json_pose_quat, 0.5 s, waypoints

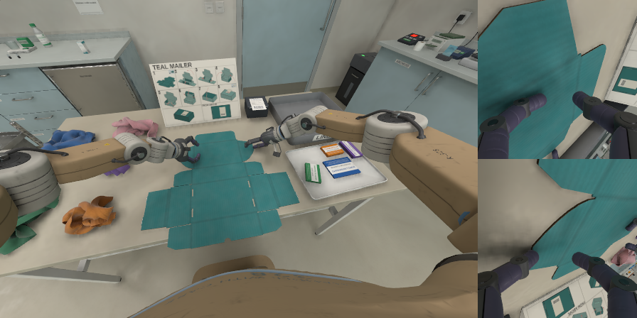R 595 -159 31, 37 61 -71, -27 80 54, 38, tips 0 -30 146, 0 25 146. L 614 86 28, 58 -42 -70, 77 0 64, 30, tips 0 26 146, 0 -20 145. Base. Head -10 50. Camera 96 -15 559, 63 -11 -77, -17 -99 0
{"right": {"position": [0.595, -0.159, 0.031], "rotation": [0.224, -0.073, 0.921, 0.312], "gripper": 0.038, "thumb": [0.000, -0.030, 0.146], "index": [0.000, 0.025, 0.146]}, "left": {"position": [0.614, 0.086, 0.028], "rotation": [0.378, 0.702, 0.597, 0.090], "gripper": 0.030, "thumb": [0.000, 0.026, 0.146], "index": [0.000, -0.020, 0.145]}, "base": [0.000, 0.000, 0.000], "head": [-0.173, 0.874]}

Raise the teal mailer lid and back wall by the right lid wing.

{"right": {"position": [0.595, -0.150, 0.052], "rotation": [0.222, -0.075, 0.919, 0.317], "gripper": 0.026, "thumb": [0.000, -0.022, 0.146]}, "left": {"position": [0.614, 0.086, 0.023], "rotation": [0.379, 0.702, 0.596, 0.092], "gripper": 0.049, "index": [0.000, -0.040, 0.149]}}
